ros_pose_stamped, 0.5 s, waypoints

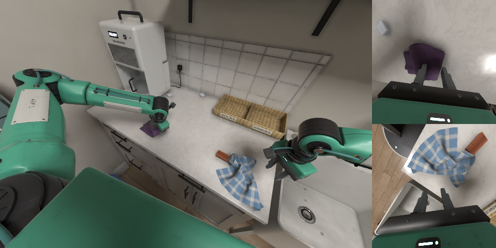R 428 -194 123, 1 1 -100, 79 61 1, 35. L 510 351 45, 16 30 -94, -42 -84 -34, 38. Base. Head 22 46. Camera 129 31 575, 64 26 -72, 37 -93 0
right_pose: {position: {x: 0.4284, y: -0.1937, z: 0.1230}, orientation: {x: 0.442, y: 0.897, z: 0.004, w: 0.002}}
right_gripper: {position: 0.0349}
left_pose: {position: {x: 0.5099, y: 0.3514, z: 0.0445}, orientation: {x: -0.958, y: 0.229, z: -0.043, w: 0.169}}
left_gripper: {position: 0.0384}
base: {forward: 0.0000, left: 0.0000, turn_left: 0.000}
head: {pan: 0.384, tilt: 0.803}

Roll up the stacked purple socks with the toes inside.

right_pose: {position: {x: 0.4285, y: -0.1939, z: 0.1229}, orientation: {x: 0.442, y: 0.897, z: 0.004, w: 0.001}}
left_pose: {position: {x: 0.5095, y: 0.3526, z: 0.0189}, orientation: {x: -0.952, y: 0.250, z: -0.048, w: 0.170}}
left_gripper: {position: 0.0340}
base: {forward: 0.0000, left: -0.0001, turn_left: 0.000}
head: {pan: 0.382, tilt: 0.803}
